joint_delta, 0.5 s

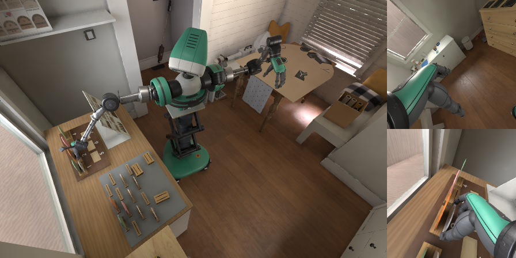R joints 40 100 -106 56 95 -51 143, -18 -856 74, 7 -32 -95, -99 -16 -1, 55, tips 15 -1 125, 15 95 125, 6 44 67, -10 42 59, -22 40 54. L joints 123 76 -59 100 93 -115 23, 343 392 591, 0 0 -100, -100 0 0, 96, tips 15 12 123, 21 -106 124, 4 -106 125, -13 -107 122, -28 -104 102. Torso joints 342. Base. Camera 922 -482 1268, -52 32 -79, 46 89 6

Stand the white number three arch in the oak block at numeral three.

R500500500500500500500506t500496500i500505500m500500507r500500506l500500504 B500500500
